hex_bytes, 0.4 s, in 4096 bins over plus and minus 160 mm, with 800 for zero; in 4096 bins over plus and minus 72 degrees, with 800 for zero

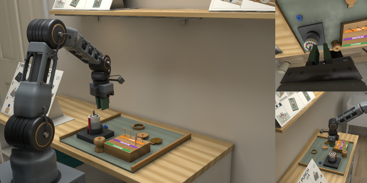R -163 453 1343, 1 100 1, 75 0 -67, 16. Camera 1464, -1 28 96, 100 3 0

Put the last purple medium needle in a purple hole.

6F5C7B80A800800800D4F
